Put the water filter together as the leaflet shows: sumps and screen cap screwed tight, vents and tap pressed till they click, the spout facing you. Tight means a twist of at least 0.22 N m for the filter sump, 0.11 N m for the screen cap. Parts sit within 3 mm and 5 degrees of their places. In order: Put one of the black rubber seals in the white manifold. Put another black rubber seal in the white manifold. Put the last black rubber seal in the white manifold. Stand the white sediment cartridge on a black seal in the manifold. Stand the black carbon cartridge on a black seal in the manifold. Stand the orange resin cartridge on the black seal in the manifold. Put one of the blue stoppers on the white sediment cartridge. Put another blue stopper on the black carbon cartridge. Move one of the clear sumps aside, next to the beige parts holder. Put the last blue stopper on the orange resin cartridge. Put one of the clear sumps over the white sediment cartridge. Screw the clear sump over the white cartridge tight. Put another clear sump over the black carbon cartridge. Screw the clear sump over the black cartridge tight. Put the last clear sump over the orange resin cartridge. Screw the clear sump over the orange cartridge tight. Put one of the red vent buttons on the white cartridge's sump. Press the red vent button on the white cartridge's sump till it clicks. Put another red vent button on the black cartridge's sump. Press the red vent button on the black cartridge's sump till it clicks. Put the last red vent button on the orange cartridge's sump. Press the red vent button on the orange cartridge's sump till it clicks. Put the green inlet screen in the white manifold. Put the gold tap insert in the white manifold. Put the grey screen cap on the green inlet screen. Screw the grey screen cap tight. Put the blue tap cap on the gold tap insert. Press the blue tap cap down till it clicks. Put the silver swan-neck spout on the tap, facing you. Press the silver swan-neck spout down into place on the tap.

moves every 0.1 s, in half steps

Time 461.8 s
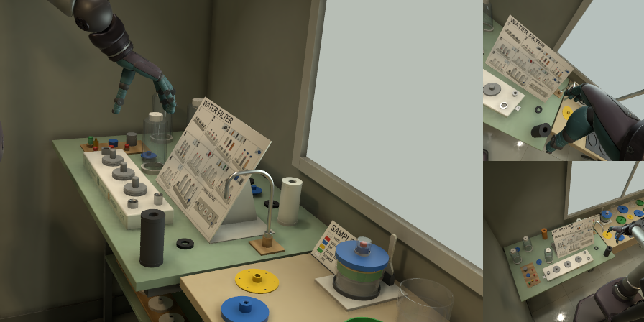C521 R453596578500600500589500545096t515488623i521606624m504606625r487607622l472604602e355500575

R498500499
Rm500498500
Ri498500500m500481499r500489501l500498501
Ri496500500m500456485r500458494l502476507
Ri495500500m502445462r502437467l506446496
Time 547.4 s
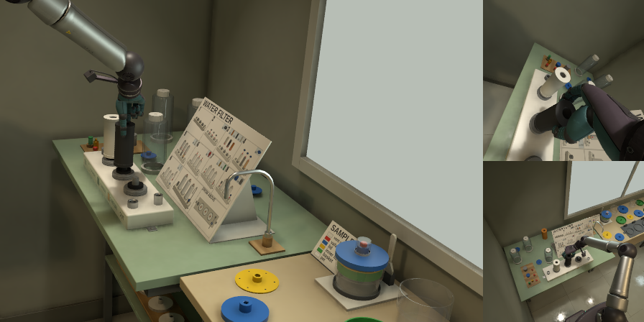C521 R428638664500600500488500599047t515516624i524578625m507579626r490543556l478542551e381534591

R498520499
R498516499
hold
hold
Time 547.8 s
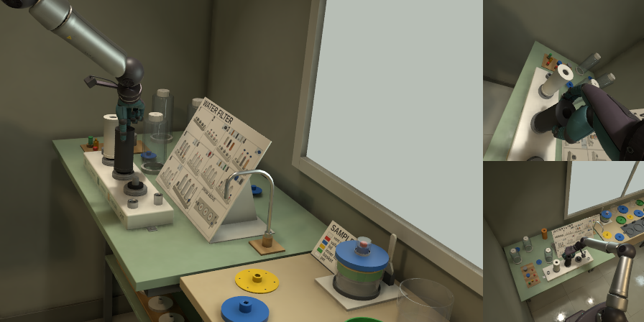C521 R428641664500600500488500599047t516516624i524578625m507579626r490543556l478542551e382537591

hold
R498502499t501511499i499495500m500494499
R497498501t500499500i500499500m500499500
R497482501t500498500i500502500m500502500
R497462501500502500500t500497500i500504500m500504500
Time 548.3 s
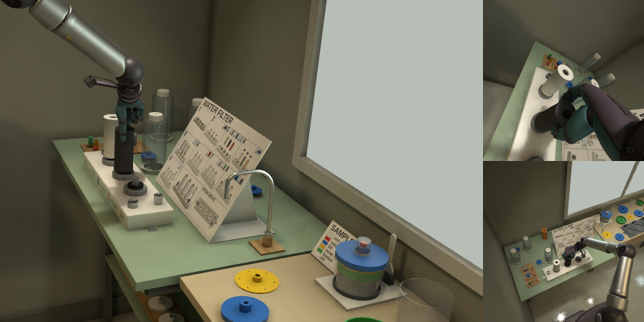C521 R428641664500600500488500599050t516514624i524578626m507579626r490543556l478542551e382536591

R499440506498506499500t500491500i500511500m500510500r500499502l500499501
R500430513496514500500t500498500i500502500m500502500r500499504
R504422538489532504500t499492500i500507500m500507500l501498505
R508416560486550506500r500497504l501499504
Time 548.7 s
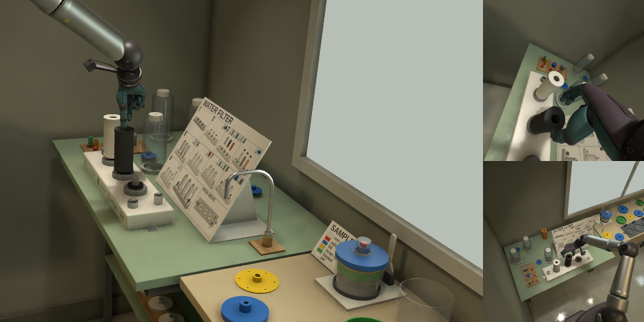C521 R429630666499600497496503600063t516508625i524585626m507586626r490541560l478540553e379527594

R505410579484566505500r500498504
R501406588484574501500l500500502
R491406589485578499500r500500502
R482410589488578496500r500500502l500500502
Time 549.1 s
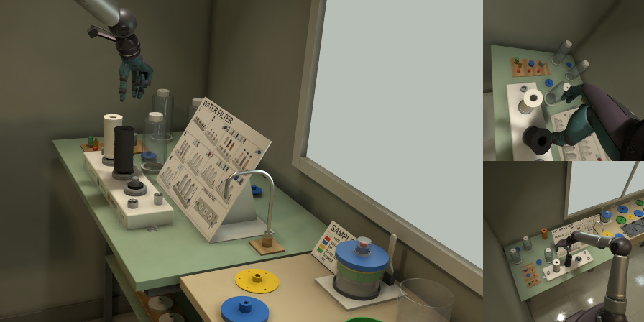C521 R429615680494599489537513592072t515503625i524590626m507591626r490539563l478540557e371507614

R471424584493576496500
R464438576500570496500l500500502
R463456560504558496500r500501501
R470472543507546495500r500501501
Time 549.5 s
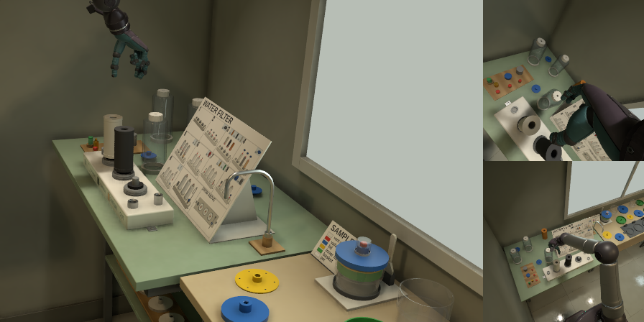C521 R425604693491599490569514571073t515503625i524590626m507591626r490539565l478540559e355494637

R479486523505528498500
Rl501499501
hold
hold
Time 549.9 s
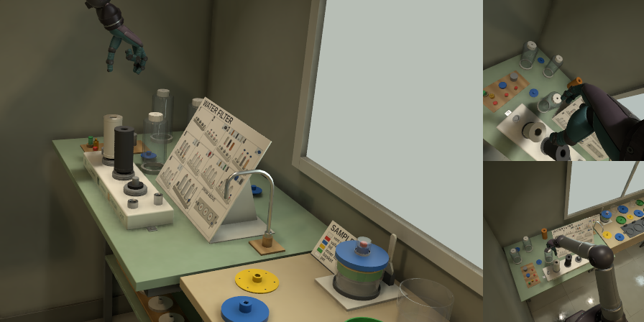C521 R422602698491599494580511559073t515503625i524590626m507591626r490540566l479539560e350492642

hold
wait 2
R500498496
R501500494
hold
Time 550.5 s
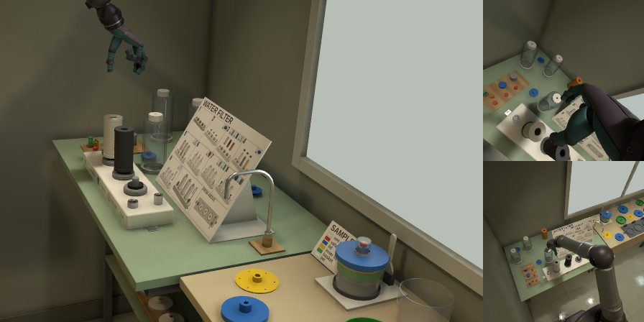C521 R422602697491599494580511560073t515503625i524590626m507591626r490540566l479539560e350492642

hold
hold
hold
B505497500
B512493500
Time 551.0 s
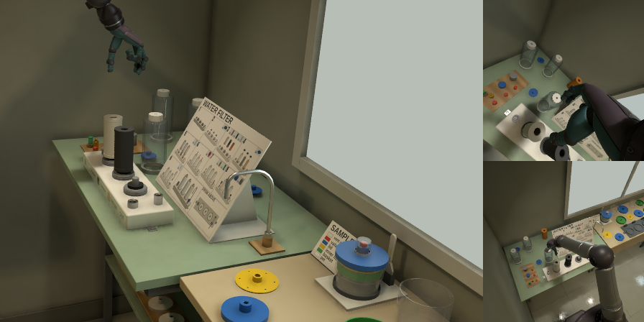C521 R423602697491599494580511560073t515503625i524590626m507591626r490540566l479539560e351492642

B521487500
R504500496500500500500 B529482500
B536477500
B543473500
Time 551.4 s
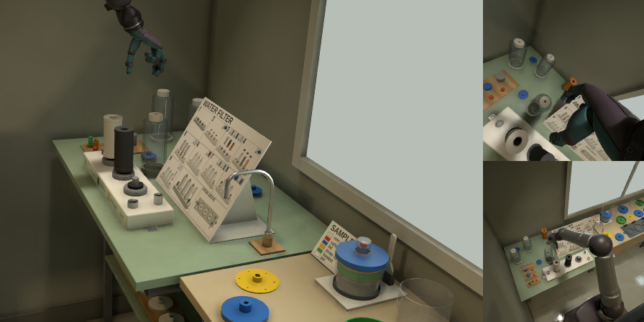C521 R436602696491599494580511560073t515503625i524590626m507591626r490540566l479539560e364492641

B548469501
B553466501
B556465500
B557464500
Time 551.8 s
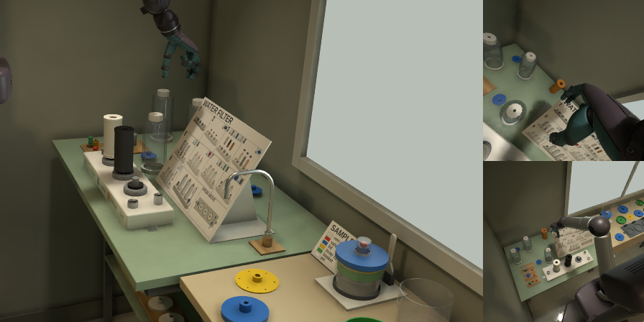C521 R462602694491599494580511560073t515503625i524590626m507591626r490540566l479539560e390492638

B558463500
B557463501
B556465500
B552468500
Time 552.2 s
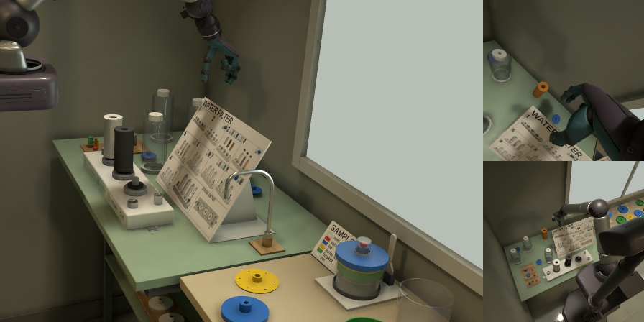C521 R495602691491599494579511560073t515503625i524590626m507591626r490540566l479539560e419492636

B548470500
R496498500 B542473501
B535478500
B527483500
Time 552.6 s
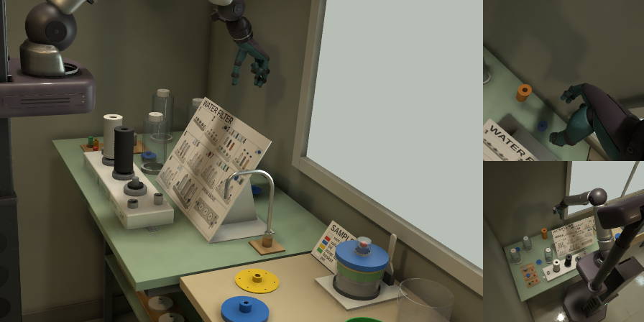C521 R515602689491599494579511560073t515503625i524590626m507591626r490540566l479539560e441492634

B520487500
B512492500
hold
hold
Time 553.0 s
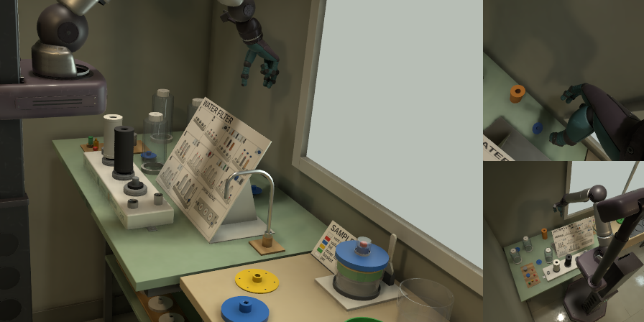C521 R520602688491599494579511560073t515503625i524590626m507591626r490540566l479539560e448492633

hold
hold
hold
hold
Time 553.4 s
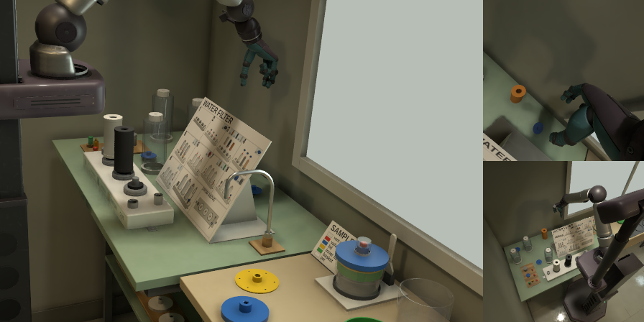C521 R520602689491599494579511560073t515503625i524590626m507591626r490540566l479539560e448492633

hold
hold
R495516515498514504500
R492536534495530509500
R482560558494548512500
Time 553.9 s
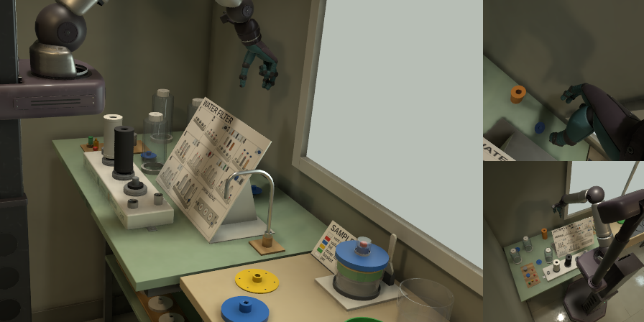C521 R520603690490599494582512556073t515503625i524590626m507591626r490540566l479539560e447494638

R476574569494560512500
R472580573495566506500
R469584570493566501500
R471586566493566496500
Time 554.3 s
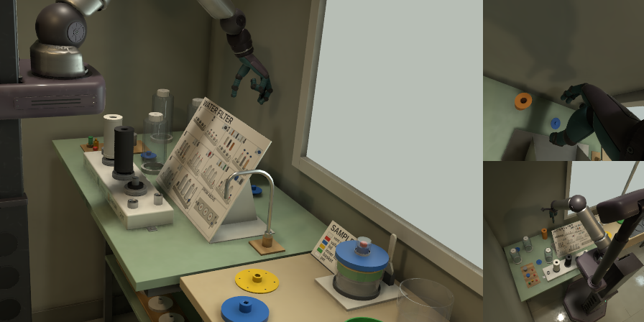C521 R515618704480598496596520519073t515503625i524590626m507591626r490540566l479539560e440505663

R472588564493566492500
R482588563496564487500
R487588561496562482500
R499584555497556479500
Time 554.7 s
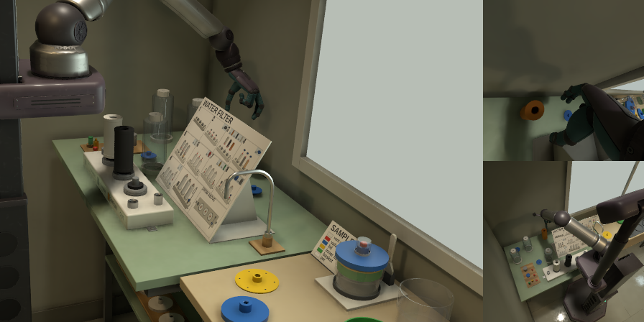C521 R512634715485599499597514480073t515503625i524590626m507591626r490540566l479539560e429526683

R505578547498550477500
R509570536500540478500
R507560526500530482500
R503540513499516488500
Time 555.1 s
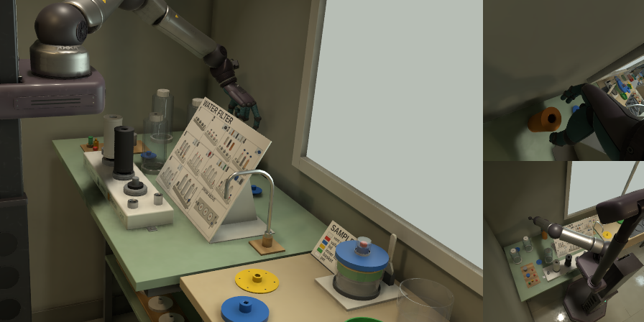C521 R513647723498600500590502456073t515503625i524590626m507591626r490540566l479539560e424548691

hold
hold
hold
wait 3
R499498497
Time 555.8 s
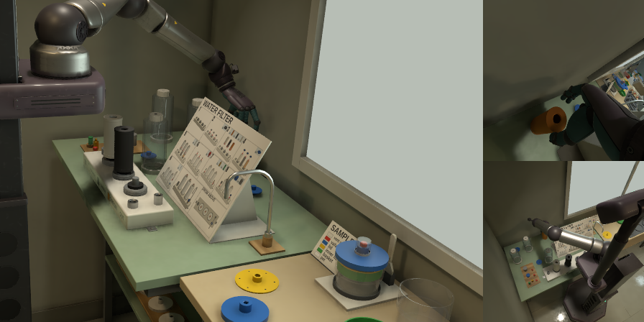C521 R514649724500600500588500453073t515503625i524590626m507591626r490540566l479539560e424552692

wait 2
R496514498
R495530497
R495544497
R496544498t500505500i499496500m500494500
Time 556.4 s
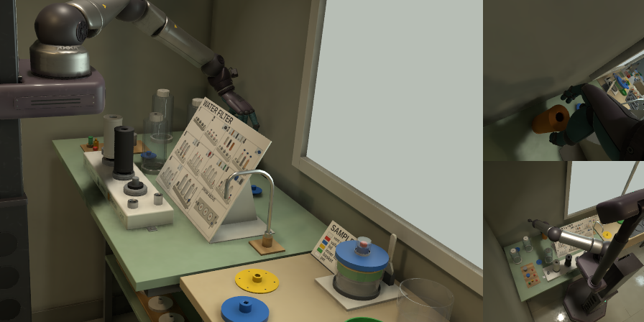C521 R513654724500600500588500453073t515503625i524590626m507591626r490540566l479539560e424555692

R499536497t500511500i499490500m500488500
R499522497t500511500i500490500m500488500
Rt500510500i500490500m500489500
Rt500497500i500495500
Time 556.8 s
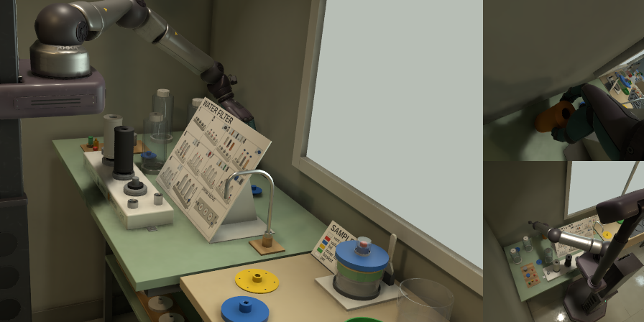C521 R513659724500600500588500453052t515512625i524580626m507579626r490540566l479539560e425559692

Ri500495500m500499500
Rt501507499i500498499m499496498r500500499l500500499
Rt501518498i499494499m499492497r500500497l500500497
Rt501524496i499491498m499489496l501500497
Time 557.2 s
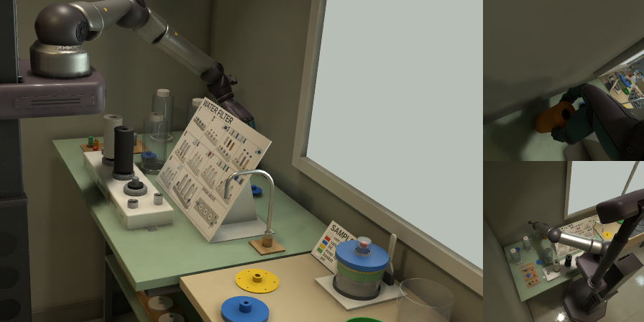C521 R513659724500600500588500453049t515512624i524576625m506576625r490540565l479539559e425559692

Rt501521497m500489497r500500497
Rt501522496i499488498m500487497r500500497l501501497
hold
Ri499489498r500500497l500500498
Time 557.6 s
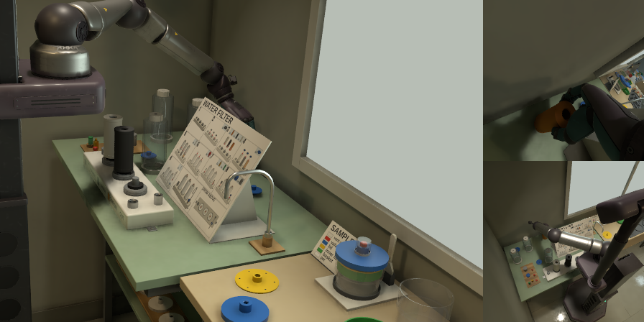C521 R513659724500600500588500453047t515513624i524575625m506575625r490540561l479540555e425559692

R499496497r500501497l500500498
hold
hold
R492478498t500522496i499490498r500501498l500501498
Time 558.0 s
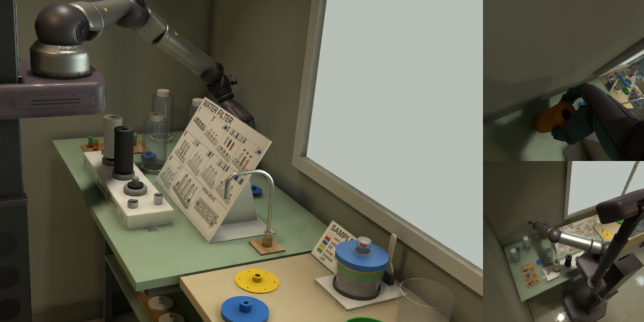C521 R513659724500600500588500453047t515513624i524574625m506575625r490541558l479540553e425559692

R484454501500502500500
R465424507500508500500
R448402510500516500500r499501499l500501499
R433384513500528500500
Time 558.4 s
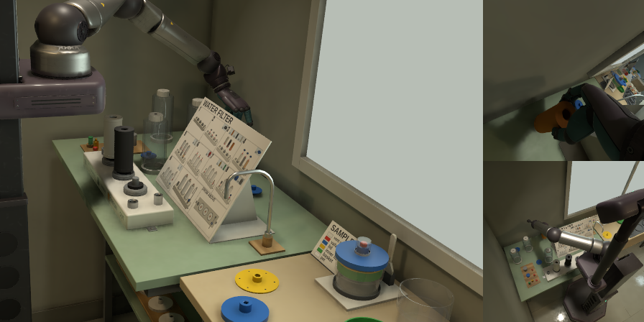C521 R508649725500600500586500450047t515513624i524574625m506576625r490542557l478541551e420551693

R422372512500538500500
R414370506499548502500
R406374495499554502500
R397386477499560502500
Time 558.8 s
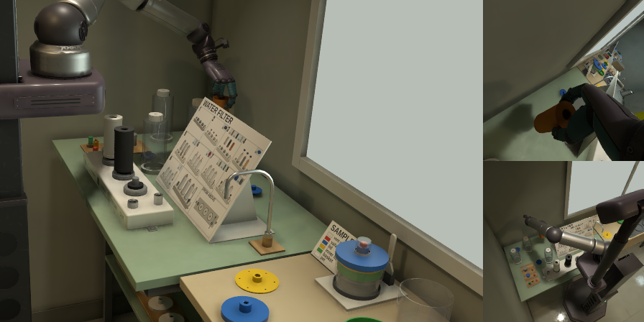C521 R494627727500600500571500429047t515513624i524574625m506576625r490542556l478542551e411538692

R389400458499562502500t500521497m500488497r500501500
R387416436499562502500
R389428415499560502500
R403438395499552502500
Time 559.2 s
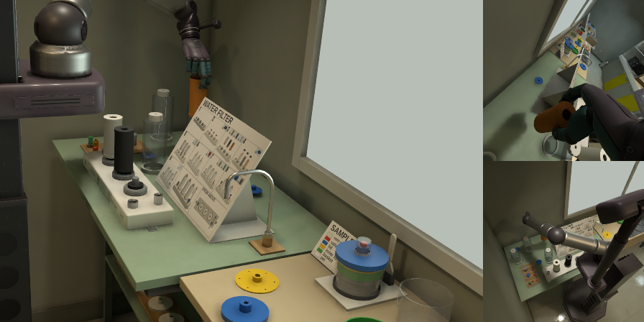C521 R477613720500600500545500411047t514513624i524574625m506575626r490543556l478542551e399525688

R418446378497544501500t501520497i499491499e434428458
R433470366497534501500i499492499m500489497
R443498359497524501500
R452534359500510500500t502519497
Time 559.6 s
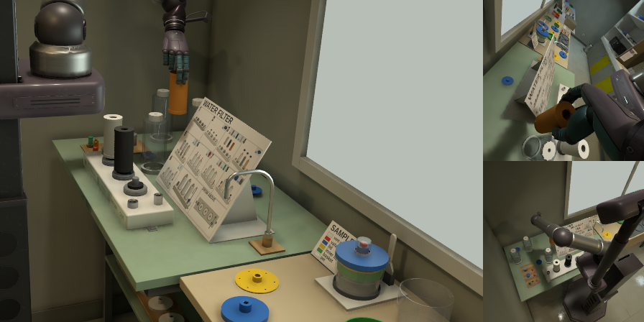C521 R462606696500600500520500402047t514513624i524574625m507576626r490543556l478542551e388513680

R458558362500498500500
R458572365500488500500t502518497m500490497
R458574367498482499500
R455572367498478499500
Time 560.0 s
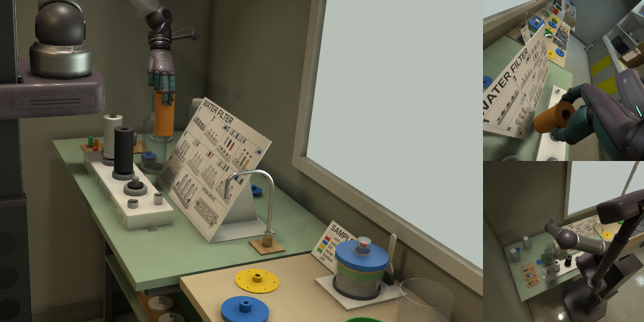C521 R455618673500600501524501403047t515513624i524574625m507575625r490543556l478542551e382509676

R453566367498476499500
R452560364500480500500
R453552367499484502500
R458542383
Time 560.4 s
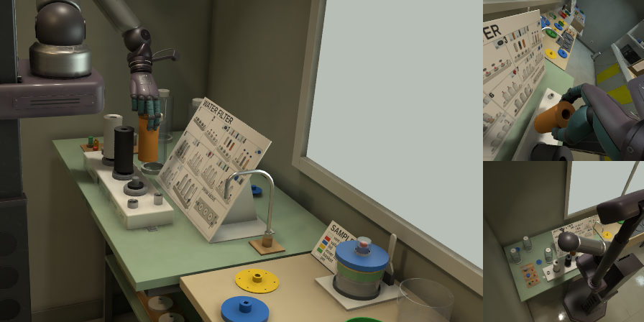C521 R447629650500600501536501407047t515513624i524574625m507575625r490543556l478542551e379509675

R466532407
R480518443
R490508470
hold
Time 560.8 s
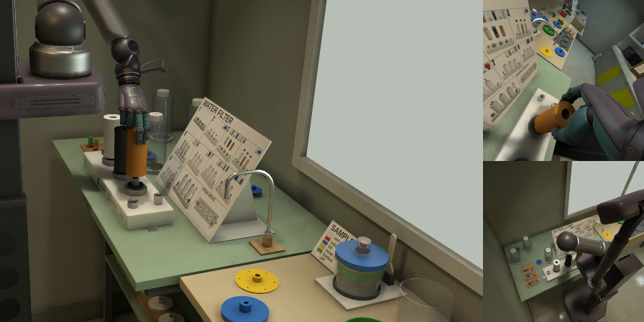C521 R442634638500600500538500407047t515513624i524574625m507575625r490543556l478542551e380510676

hold
hold
hold
hold
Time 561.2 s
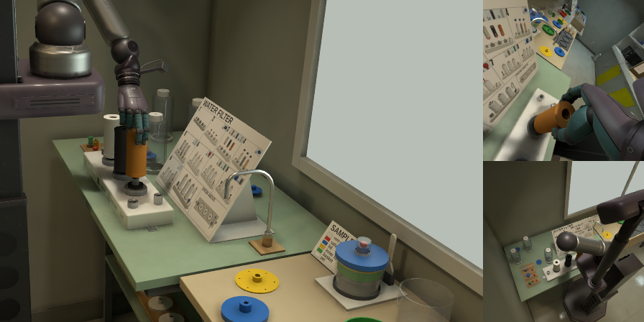C521 R442634638500600500538500407047t515513624i524574625m507575625r490543556l478542551e381510676

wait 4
R501500498
hold
hold
R501500498
hold
hold
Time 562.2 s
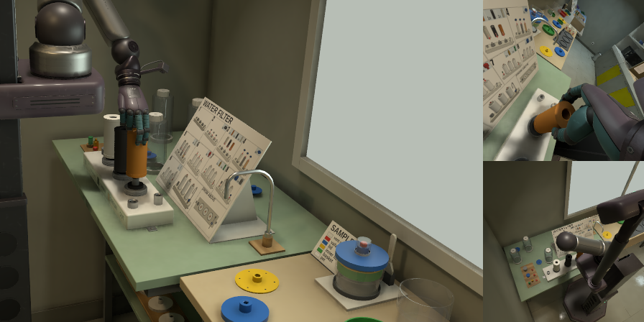C521 R443634638499600500538500407047t515513624i524574625m507575625r490543556l478542551e381511677

R498502499
R496506500501500498500
R496508498
R498510499
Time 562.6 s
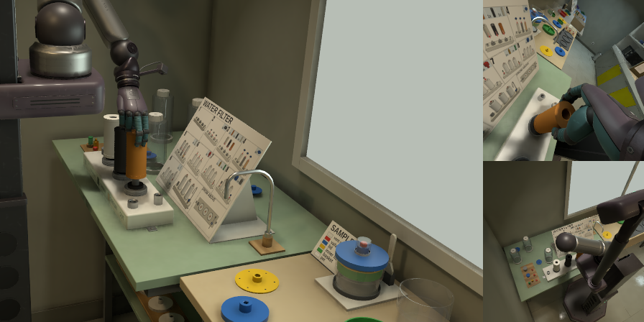C521 R442635638500600500538500407047t515513624i524574625m507575625r490543556l478542551e380512677

R499514497
R499518497
R499522497
R501524498
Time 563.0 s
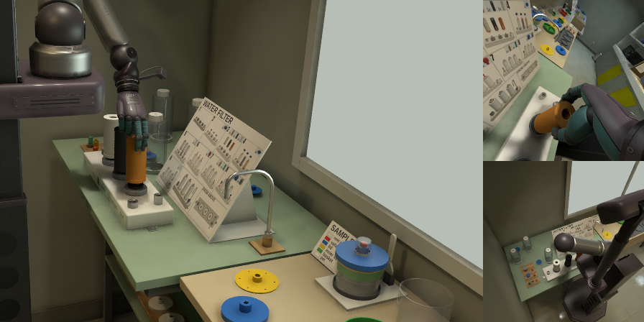C521 R442638638500600500538500407047t515513624i524574625m507575625r490543556l478542551e382514679

R501520498
R499516497
hold
hold
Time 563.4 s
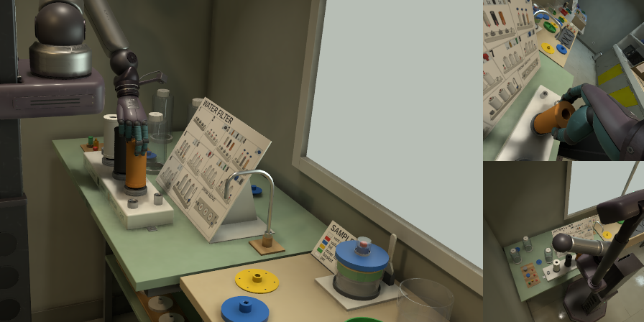C521 R442642638500600500538500407047t515513624i524574625m507575625r490543556l478542551e383517682

hold
Rt501515499i499494499m500492499
R501496498t500505500i500498500m500497500
R499480497t500499500i500501500m500501500
R502458496t500497500i500503500m500503500
R509440500504494502500t500495500i500505500m500505500
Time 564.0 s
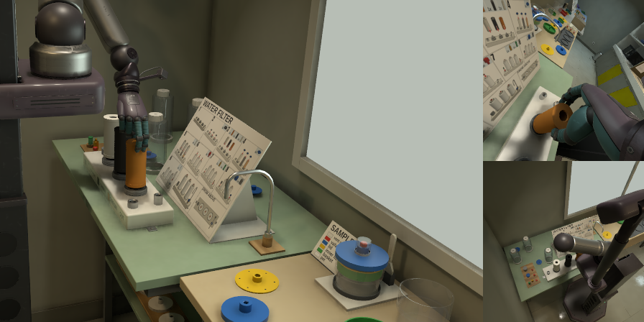C521 R442637638500600500538500407053t515510624i524577626m507578626r490543556l478542551e382515680

R519432503506484505500t500502500i500495500m499499499r500497510l501498509
R538424510513464509500t500502500i500495500m499499499
R554416514518446513500t500502500i500494500
R565412517523430516500t500505500m500498500l500500502
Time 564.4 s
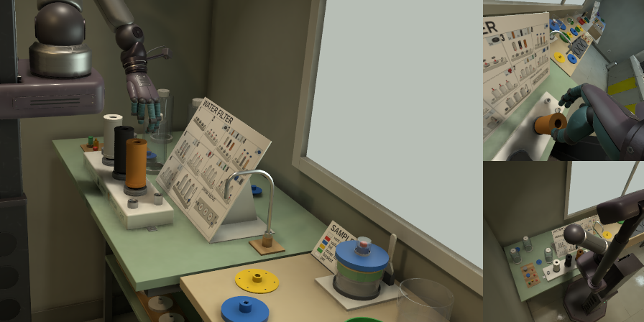C521 R449624641493599508558510419049t515511624i524572626m506577625r490540566l479539560e384499668

R568410521522422518500t501513499i499495499m500494499r500501498l500500498
R567410527521418517500t500511500i500498500m500496500r500501500l500499500
R564410532517418515500t500505500m500496500r500500501
R559410539513418513500t500503500m500496501l500500501
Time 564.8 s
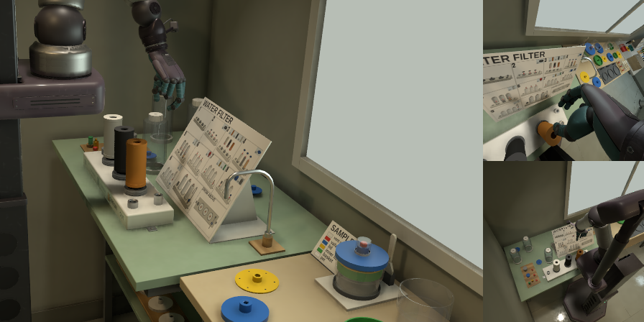C521 R460608646476596512586527457035t515521624i524570626m506572625r490540566l478539560e396480641

R557408547510416512500t500504499i500497499m500498500r500499500
R554412557507414508500t501513497i499493498m500495498r500500497l501501498
R553418563507414504500t500502500i500499500m500499500r500500499l501500500
R552434574505414503500t500505500i500498500m500496500r500501499l500500499
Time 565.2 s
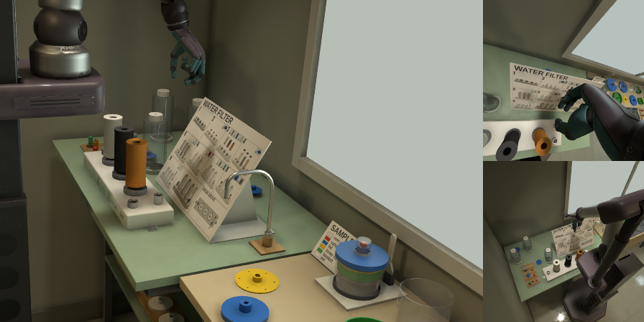C521 R469593656468595501595532506024t516529623i524566625m506568625r490540565l479539559e402475621

R555452582504412500500t499494502i500504501m500501501r500500502l500500501
R560474589504412497500l500500501
R565494593504412497500r500500501
R569516593506414496500
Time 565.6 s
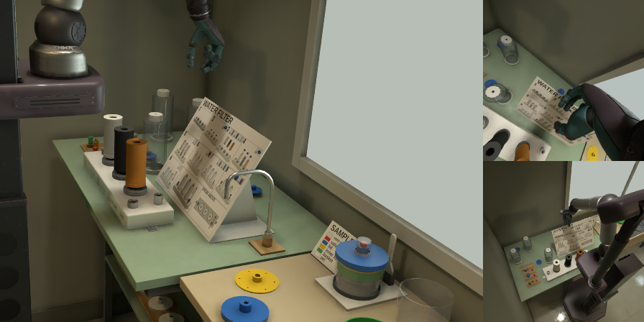C521 R478589669471595488582531548029t515525625i523569625m506569625r490540566l479539560e410476628

R573536591506414496500
R575554583509414496500
R577570575509414496500
R577584566512414495500e638576538
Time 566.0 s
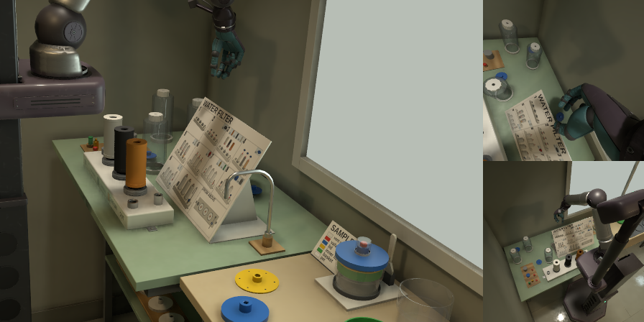C521 R494598686483596478542527587030t515524625i523569625m506569625r490540566l479539560e430484638

R576596558512414495500
R573606550511414496500
R571616545509414496500
R568624539506414492500
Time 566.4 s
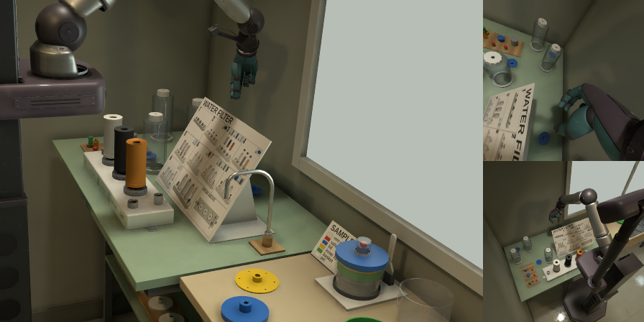C521 R508616695497597478493522597030t515524625i523569625m506569625r490540566l479539560e454501643

R562628538505416489500
R551624532505422487500
R545618527504428484500e558628532
R537610519505436482500
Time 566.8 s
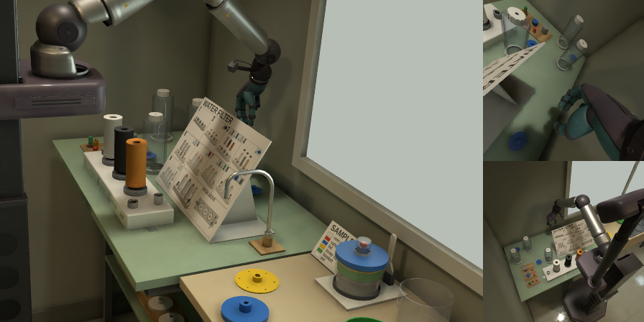C521 R518638702515597483452522585030t515524625i523569625m506569625r490540566l479539560e469524648

R533606510506440483500
R530608495510446485500
R528610476515452488500
R523606445521464493500
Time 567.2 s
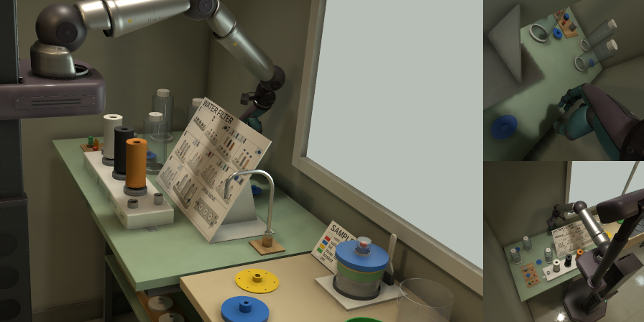C521 R523655702526596493431523568030t515524625i523569625m506569625r490540566l479539560e476543649

R516594419525478499500
R510576395527492509500
R505558388524502514500
R503540396520508519500e529544416
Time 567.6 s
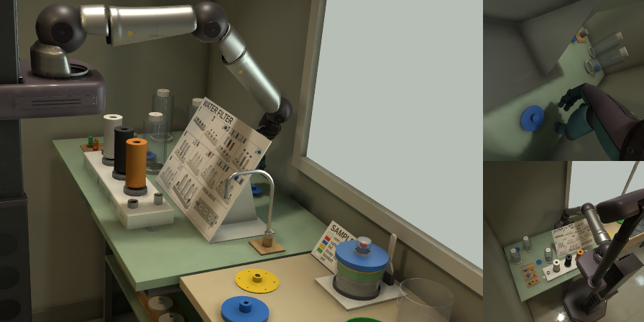C521 R526670684521597511425509565030t515524625i523569625m506569625r490540566l479539560e484554633

R502526416515510519500e521542437
R502514447508506515500e512530463
hold
hold
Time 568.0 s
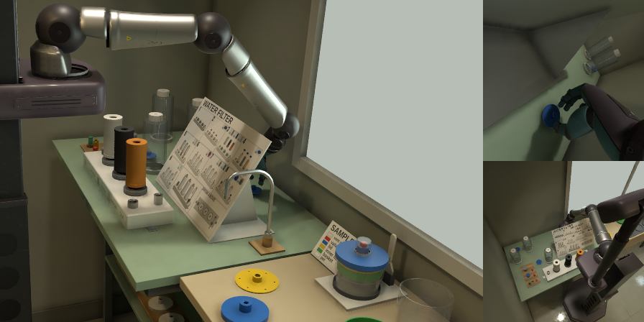C521 R526673676514598515427500568030t515524625i523569625m506569625r490540566l479539560e486559624

hold
hold
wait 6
R496498498
hold
